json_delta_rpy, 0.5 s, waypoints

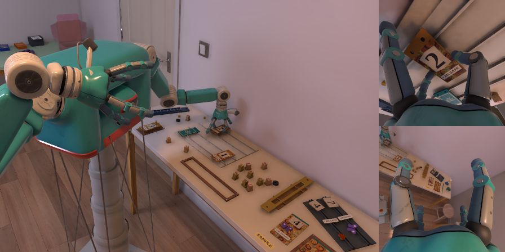R 377 -285 620, 54 77 -34, 77 -61 -15, 126, tips 0 -73 123, 72 0 123, 0 72 123, -72 0 123. L 285 632 38, 1 -1 -100, 90 -43 1, 53, tips 0 32 123, 92 0 112, 0 -34 123, -91 0 113. Base. Camera 728 -792 898, -35 79 -50, 90 43 5

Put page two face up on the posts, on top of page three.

{"right": {"position": {"x": -0.3, "y": -0.1, "z": 0.1}}, "left": {"position": {"x": -59.3, "y": -27.4, "z": 36.8}, "rotation": {"roll": 0.1, "pitch": 0.0, "yaw": -0.5}, "grip": 0.30, "thumb": {"thumb_x": 0.0, "thumb_y": -1.4, "thumb_z": 0.1}, "index": {"index_x": -1.5, "index_y": 0.0, "index_z": 0.5}, "middle": {"middle_x": 0.0, "middle_y": 2.9, "middle_z": -0.4}, "ring": {"ring_x": 0.9, "ring_y": 0.0, "ring_z": -0.2}}, "base": {"forward": 0.3, "left": 0.0, "turn_left": 0.0}}
